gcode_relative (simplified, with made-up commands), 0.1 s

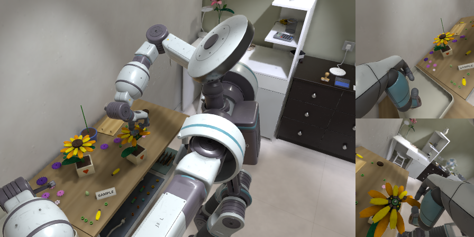R 450 -167 250, -6 -2 -100, -39 -92 4, 10, tips 24 36 133, 26 78 135, 9 54 88. L 602 439 352, 0 0 -100, -87 49 0, 14, tips 24 -34 133, 26 -82 135, 9 -54 93. Base. Camera -88 828 1271, 24 -73 -64, -95 -31 0

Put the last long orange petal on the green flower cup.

T1 G91 G1 X-1.4 Y3.0 Z-9.3 A0.0 B-0.1 C0.8 S9.2
